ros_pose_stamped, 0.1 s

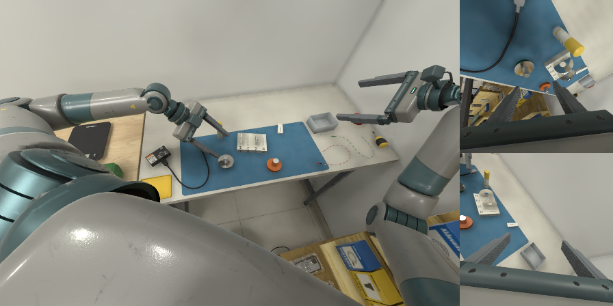R 704 -125 245, 41 67 -62, 90 -18 40, 128. L 429 231 111, 21 -65 -73, 97 4 24, 81. Camera 117 34 622, 48 25 -84, 45 -89 0
right_pose: {position: {x: 0.7042, y: -0.1247, z: 0.2450}, orientation: {x: -0.641, y: -0.631, z: -0.423, w: 0.106}}
right_gripper: {position: 0.1280}
left_pose: {position: {x: 0.4292, y: 0.2307, z: 0.1112}, orientation: {x: 0.672, y: 0.641, z: -0.160, w: 0.334}}
left_gripper: {position: 0.0811}

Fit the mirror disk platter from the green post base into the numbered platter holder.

right_pose: {position: {x: 0.7041, y: -0.1247, z: 0.2450}, orientation: {x: -0.641, y: -0.631, z: -0.424, w: 0.106}}
left_pose: {position: {x: 0.4127, y: 0.2113, z: 0.0880}, orientation: {x: 0.600, y: 0.703, z: -0.238, w: 0.299}}
